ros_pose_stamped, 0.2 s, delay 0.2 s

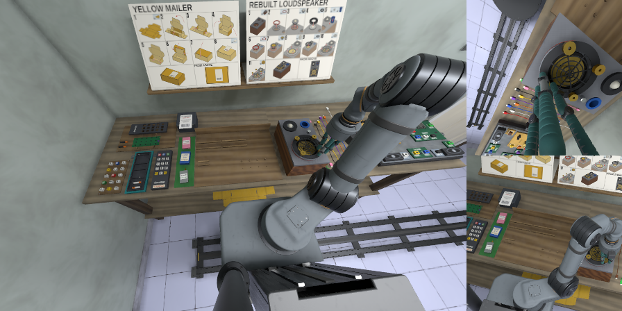R 377 -303 990, 0 0 -100, 28 96 0, 27. Base. Camera 8 162 1614, 52 -5 -85, -10 -100 0
pose: {position: {x: 0.3765, y: -0.3026, z: 0.9900}, orientation: {x: 0.142, y: 0.990, z: 0.001, w: 0.000}}
gripper: {position: 0.0266}
base: {forward: 0.0000, left: 0.0000, turn_left: 0.000}

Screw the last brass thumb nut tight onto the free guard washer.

pose: {position: {x: 0.3761, y: -0.3023, z: 0.9893}, orientation: {x: -0.272, y: 0.962, z: 0.004, w: 0.000}}
gripper: {position: 0.0346}
base: {forward: 0.0000, left: -0.0002, turn_left: 0.000}
